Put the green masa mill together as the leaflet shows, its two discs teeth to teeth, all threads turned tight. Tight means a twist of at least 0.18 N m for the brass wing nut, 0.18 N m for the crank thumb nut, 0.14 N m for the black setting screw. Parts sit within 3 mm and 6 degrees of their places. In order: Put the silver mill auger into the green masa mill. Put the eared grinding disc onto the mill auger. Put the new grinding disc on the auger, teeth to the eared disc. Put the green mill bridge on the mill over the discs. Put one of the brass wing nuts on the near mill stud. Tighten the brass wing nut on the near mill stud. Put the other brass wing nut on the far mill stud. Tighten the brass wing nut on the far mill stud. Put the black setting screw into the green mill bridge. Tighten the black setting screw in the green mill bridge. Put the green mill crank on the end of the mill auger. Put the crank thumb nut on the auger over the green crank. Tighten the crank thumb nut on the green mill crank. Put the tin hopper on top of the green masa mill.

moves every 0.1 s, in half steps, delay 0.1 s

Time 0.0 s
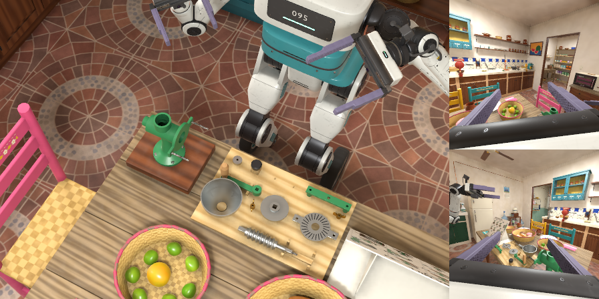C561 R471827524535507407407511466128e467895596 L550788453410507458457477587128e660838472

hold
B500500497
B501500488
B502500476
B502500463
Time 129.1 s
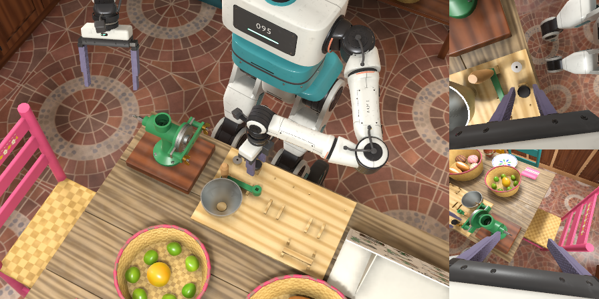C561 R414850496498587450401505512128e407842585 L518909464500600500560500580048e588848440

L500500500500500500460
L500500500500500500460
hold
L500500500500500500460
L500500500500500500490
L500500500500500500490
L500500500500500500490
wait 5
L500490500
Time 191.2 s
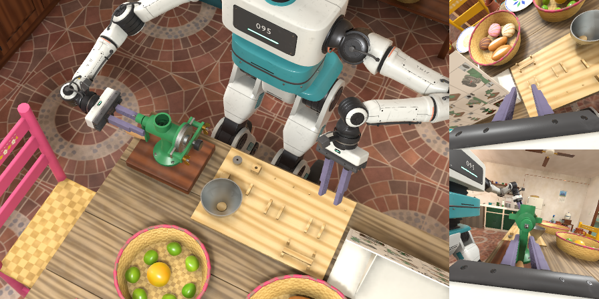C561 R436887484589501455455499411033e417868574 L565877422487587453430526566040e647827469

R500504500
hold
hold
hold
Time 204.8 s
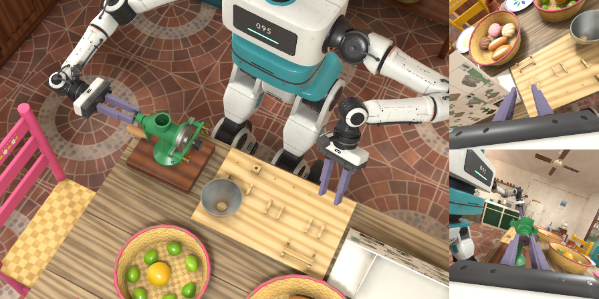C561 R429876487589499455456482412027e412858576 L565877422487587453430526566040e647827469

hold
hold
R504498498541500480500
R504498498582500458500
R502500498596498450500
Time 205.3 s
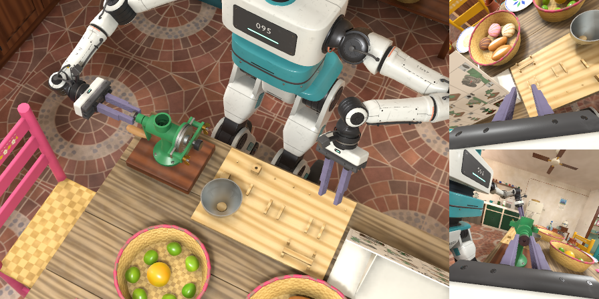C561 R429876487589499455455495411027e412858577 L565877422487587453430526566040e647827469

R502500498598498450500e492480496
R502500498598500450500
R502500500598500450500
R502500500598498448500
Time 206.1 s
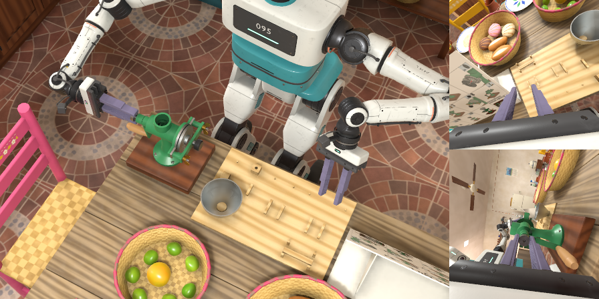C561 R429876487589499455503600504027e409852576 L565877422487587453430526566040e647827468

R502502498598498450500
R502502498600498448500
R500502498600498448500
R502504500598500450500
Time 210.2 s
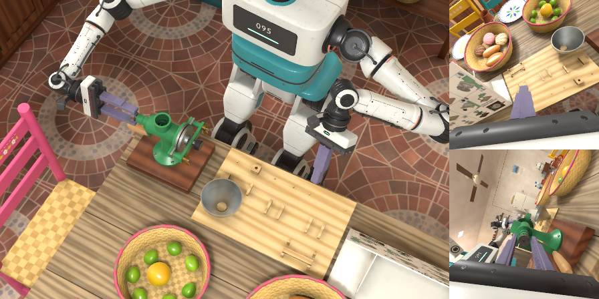C561 R429876487589500455486595472038e410853576 L556870432482587454431522569000e638839459

R502500500402500550500
R500500500402500550500
R500502500402500550500
R500500500402500550500
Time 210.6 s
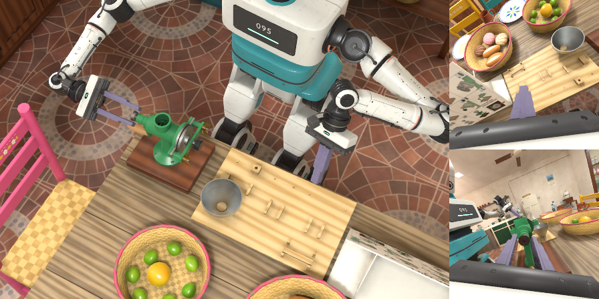C561 R429876487589499455459540418038e411856576 L556870432482587454431522569000e638839459

R502500500402500550500
R500500500402502550500e504510502
R500500500402502550500
R500500500402500550500
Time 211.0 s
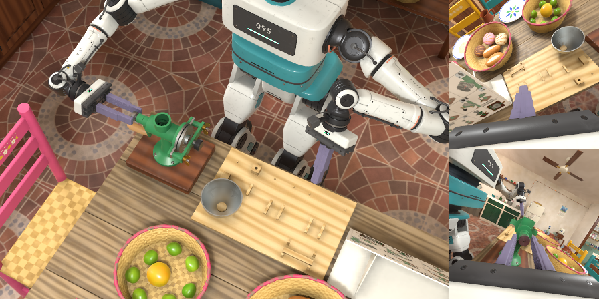C561 R429876487589499455458459419038e412859576 L556870432482587454431522569000e638839459

R500500500408500548462
R500500500432500535500
R500500500457500522500
R500500500471500517500
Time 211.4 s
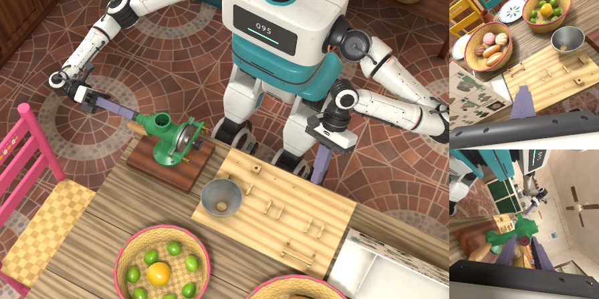C561 R429876487589499455479411459038e413862576 L556870432482587454431522569000e638839459

R500500500473500515500
R502500500471500513500e510522494
R504498500471498515500e529550483
R502500500482500509500e537560476
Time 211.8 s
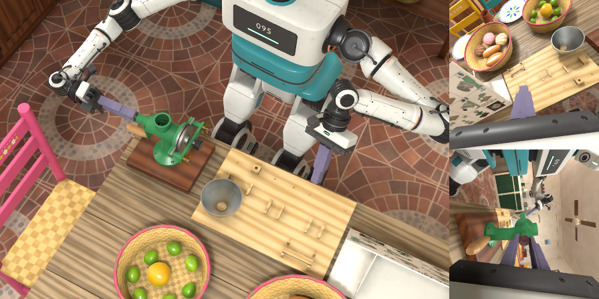C561 R429876487590500455489403479027e415864575 L556870432482587454431522569000e638839459

R500500500527500485500e525536483
R500500500574500461500
R500500500594500450500
R500500500598500450500
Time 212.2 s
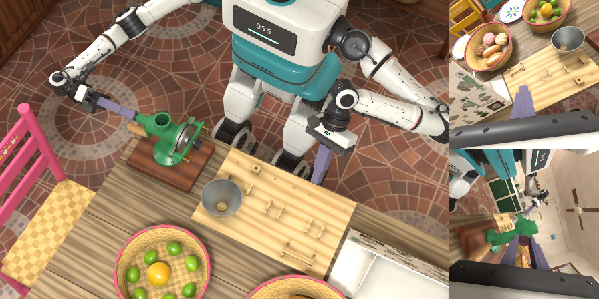C561 R429876487589499455475416451027e419872573 L556870432482587454431522569000e638839459

R500500500598498450500
R500500500598498450500
R500500500598500450500
R500500500598500450500
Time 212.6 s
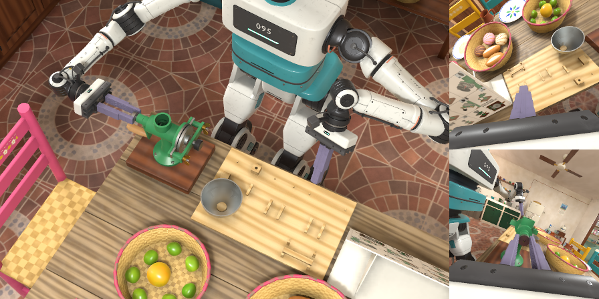C561 R429876487589499455455485412027e417869574 L556870432482587454431522569000e638839459

R500500500598498450500
R500500500598498450500
R500500500598498450500
R500500500598498450500
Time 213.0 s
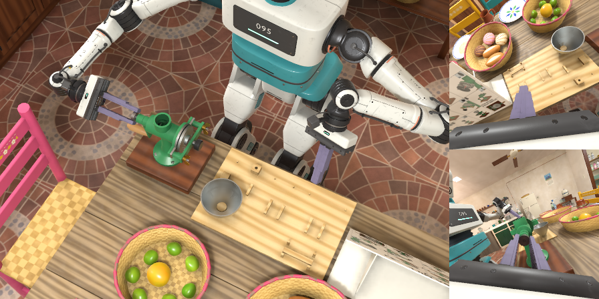C561 R429876487589499455465563431027e415866576 L556870432482587454431522569000e638839459

R500500500598498450500
R500502500598500450500
R500502500598500450500
R500502500598498448500
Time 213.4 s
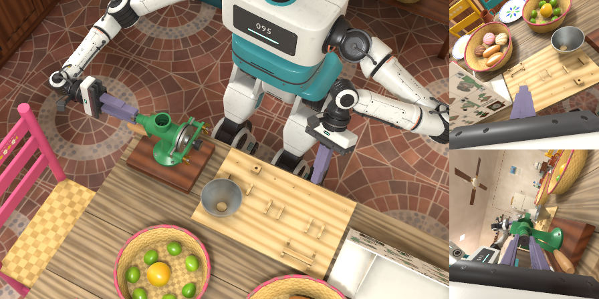C561 R429876487589500454498600495027e414863577 L556870432482587454431522569000e638839459

R500502500598498448500e492476500
R500502500598500450500
R500502500600500450500
R500502500600498450500
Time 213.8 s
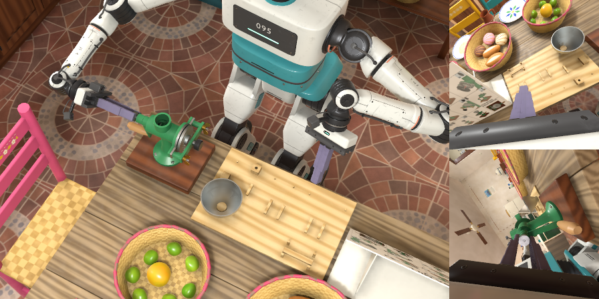C561 R429876487589499454533571563027e412858577 L556870432482587454431522569000e638839459

R500502500598498450500
R500502500598498450511
R500502500598498450500
R502502500592498454500
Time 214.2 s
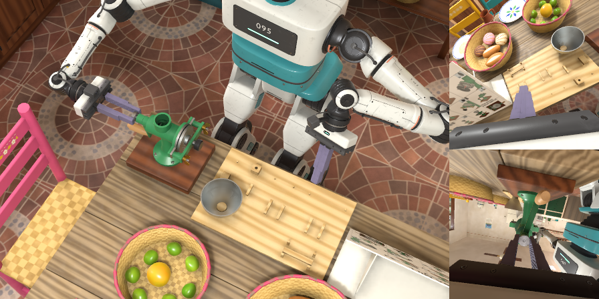C561 R429876487589499455545494589027e410855577 L556870432482587454431522569000e638839459

R500502500557498473500
R500502500520498491500
hold
hold
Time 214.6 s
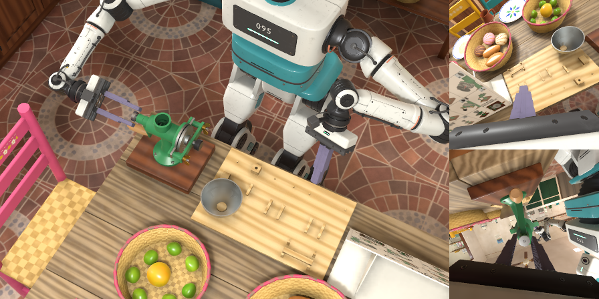C561 R429877487589500455540456580038e410853576 L556870432482587454431522569000e638839459

hold
hold
R502500500459500522500
R502500500416500542500
R500500500402500550500
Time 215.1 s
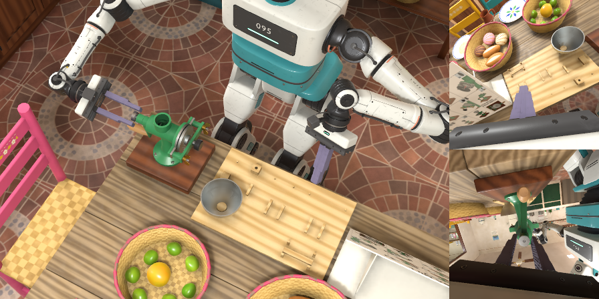C561 R429876487589500455544480588038e410854576 L556870432482587454431522569000e638839459

R498500500402500550500
R500500500402500550500
R500500500402502550500
R502500500402502550500
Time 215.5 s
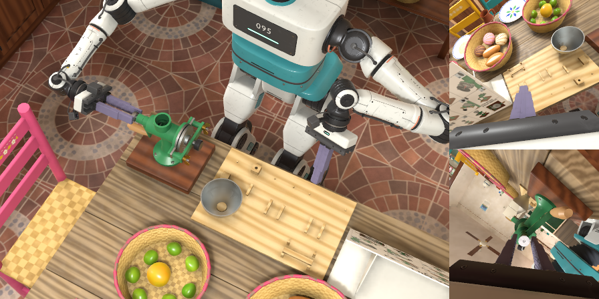C561 R429876487589500455536559572038e411858576 L556870432482587454431522569000e638839459

R500500500402500550500e504510498
R500500500402500550500
R500500500404500550500
R500500500402500550500
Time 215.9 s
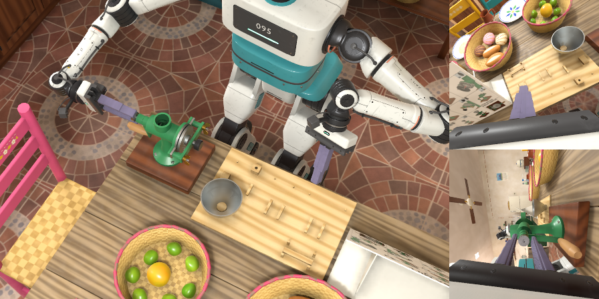C561 R429876487589500455505599509038e413860577 L556870432482587454431522569000e638839459

R500500500402500550500
R500500500402502550500
R500500500402500550500
R500500500402500550500
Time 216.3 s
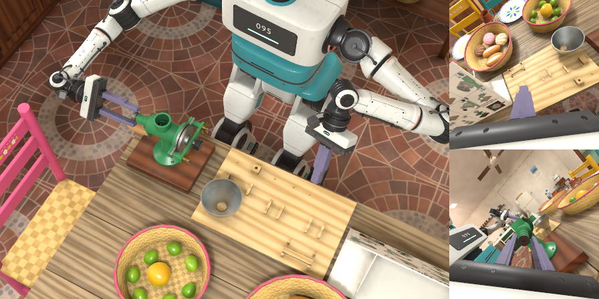C561 R429876487589499455470574440038e414864576 L556870432482587454431522569000e638839459

R500500500402500550500
R502500500402500550500
R500500500402500550500
R500500500402500550500
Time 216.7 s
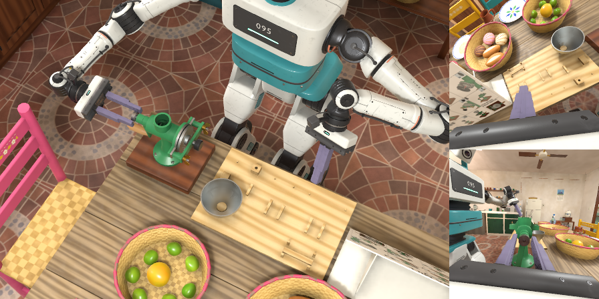C561 R429876487589499455455500411038e417868575 L556870432482587454431522569000e638839459

R500500500402500550500
R502500500402500550500e506508496
R502500500402500550462
R500498500402500550500
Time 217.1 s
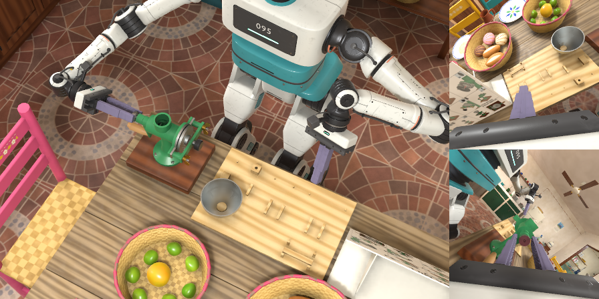C561 R429876487590499455470425441038e419871573 L556870432482587454431522569000e638839459

R500500500416500544500
R500500500486500509500
R500500500559500471500
R500502500592500452500
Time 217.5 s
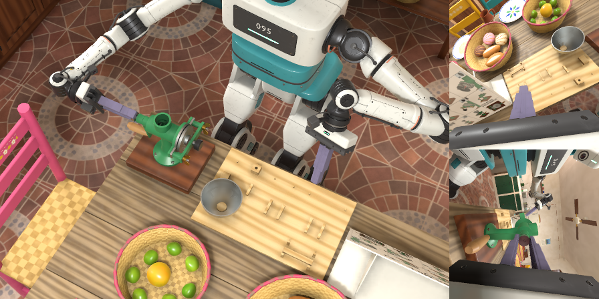C561 R429876487590500456483407468027e420873572 L556870432482587454431522569000e638839459

R500500500598500450500
R500500500600498450500
R500500500598498450500
R500500500598500450500
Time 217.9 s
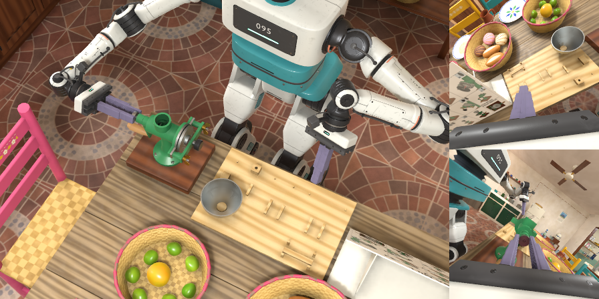C561 R429876487589499455458465417027e418870574 L556870432482587454431522569000e638839459

R500500500598500450500
R500500500598498450500
R500500500598498450500
R500502500598498450500
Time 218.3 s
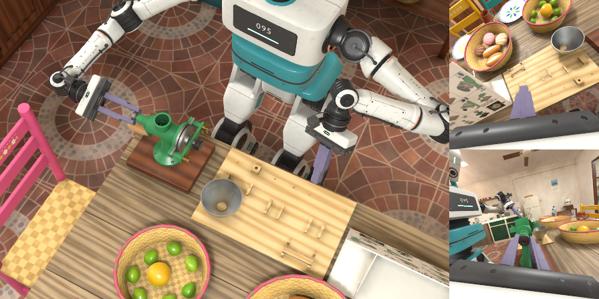C561 R429876487589499455460545420027e416867575 L556870432482587454431522569000e638839459

R500502500598500450500
R500502500598500450500
R500502500598498448500
R500502500598498448500e490478500
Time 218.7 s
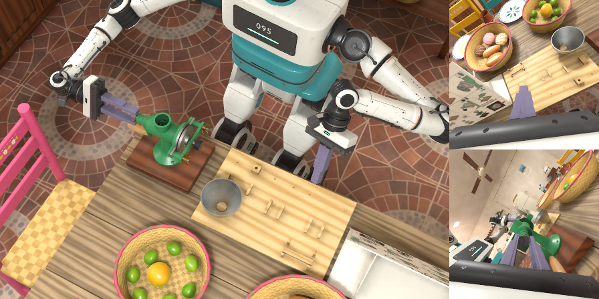C561 R429876487589499454489597477027e414864577 L556870432482587454431522569000e638839459

R500502500598500450500
R500502500600500450500
R500502500600498450500
R500502500598498450500
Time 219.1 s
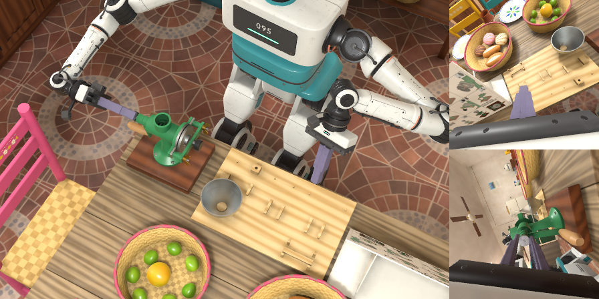C561 R429876487589499454526584549027e412859577 L556870432482587454431522569000e638839459

R500502500598498450500
R500502500598498450500
R500502500598498450511
R500502500598498452500
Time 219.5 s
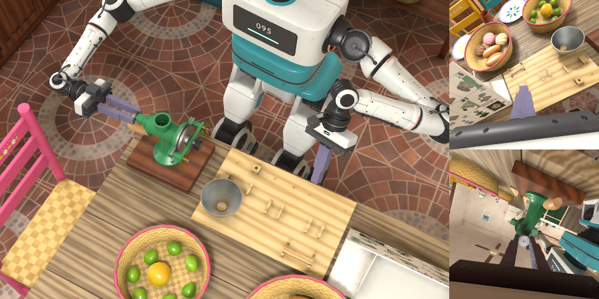C561 R430876487589499455545515588027e411856577 L556870432482587454431522569000e638839459

R500502500592498454500
R500500500557498471500
R500498500520498491500
hold
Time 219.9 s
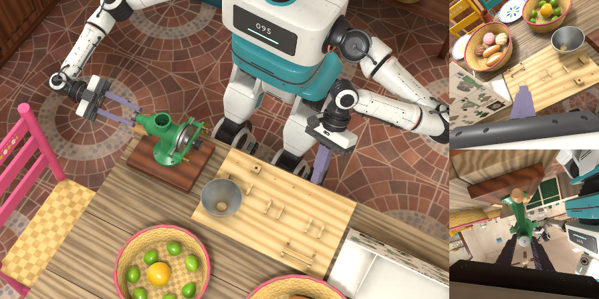C561 R429876487589499455540457581038e410854576 L556870432482587454431522569000e638839459

hold
hold
hold
R500500500459502520500
R500500500416502542500
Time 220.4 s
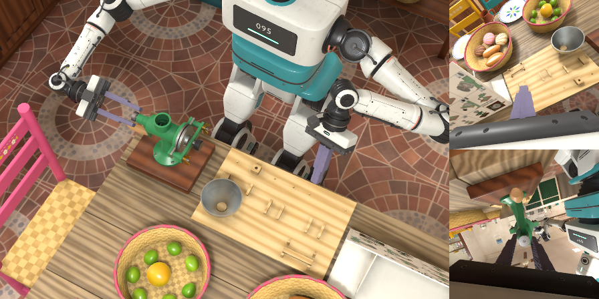C561 R430876487590500455541461582038e410854576 L556870432482587454431522569000e638839459

R500502502402500550500
R500500500402500550500
R500500500402500550500e504508502
R502500500402500550500
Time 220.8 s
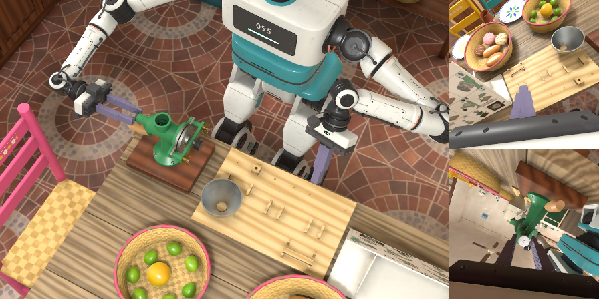C561 R429876487589500455541541581038e411857576 L556870432482587454431522569000e638839459

R500500500402502550500
R500500500402502550500
R500500500402500552500
R500500500402500550500
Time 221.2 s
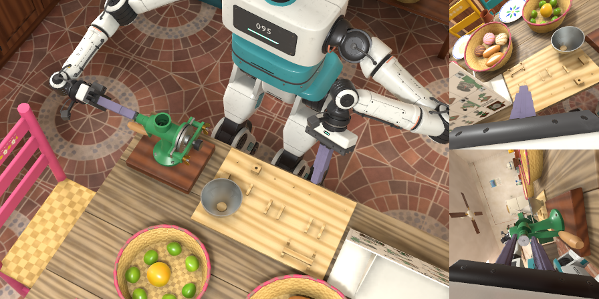C561 R430876487589499455514595527038e412860577 L556870432482587454431522569000e638839459

R500500500404500550500
R500500500402502550500
R500500500402500550500
R500500500402500550500
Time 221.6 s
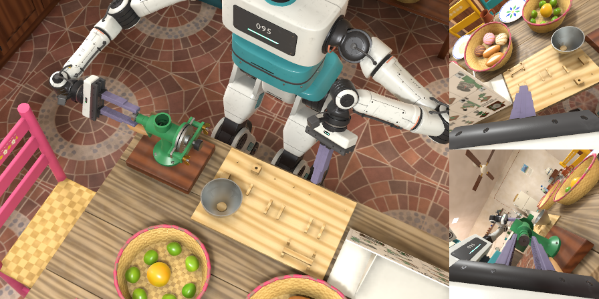C561 R429876487589500455477586455038e414864577 L556870432482587454431522569000e638839459

R500500500402500550500
R500500500402500550500
R502500500402500550500
R502500500402500550500e508510496
